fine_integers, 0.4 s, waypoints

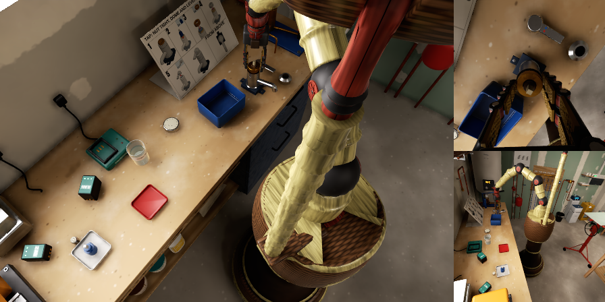R 635 -167 1040, -1 0 -100, -59 -81 0, 48. Base. Camera -136 375 2048, 42 -22 -88, -50 -87 -2
63515,-16655,103957,-29864,9738,210,4766,0,0,0

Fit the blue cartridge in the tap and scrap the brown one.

63519,-16617,104022,-28107,13954,181,5983,-3,2,1
